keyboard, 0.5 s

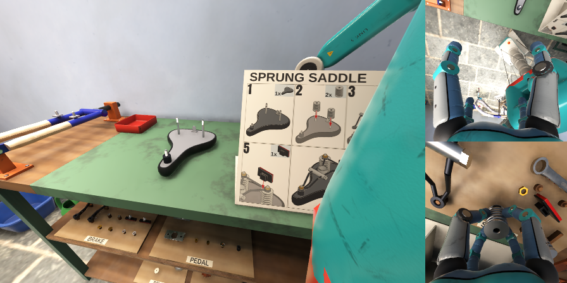R 282 229 461, 0 100 0, 89 0 -45, 30, tips 0 -21 123, 22 0 123, 0 22 123, -21 0 123. L -252 -248 142, 0 100 0, 66 0 75, 126, tips 0 73 123, 73 0 123, 0 -73 123, -73 0 123. Base. Head -49 29. Camera 276, 0 48 88, 100 0 0

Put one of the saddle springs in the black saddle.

R> a31 r78 w16 x15 thumb 0 3 -2 index -3 0 -1 middle 0 -3 -1 ring 3 0 -2
